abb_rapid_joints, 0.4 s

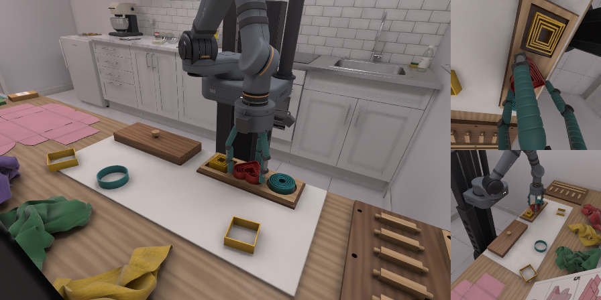R joints 19 -79 34 122 -3 26 81, 361 232 45, -1 3 -100, -51 -86 -2, 95. Torso joints 744. Camera 901 440 437, -76 -41 -50, -49 87 4
MoveAbsJ [18.7,-79.2,33.8,122.4,-3.1,26.2,80.9], vmax, fine, tool0;
g_MoveTo 95.4;
Set_torso [743.5];

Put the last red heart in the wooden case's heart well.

MoveAbsJ [19.0,-79.4,35.2,122.4,-2.5,24.5,81.1], vmax, fine, tool0;
g_MoveTo 92.1;
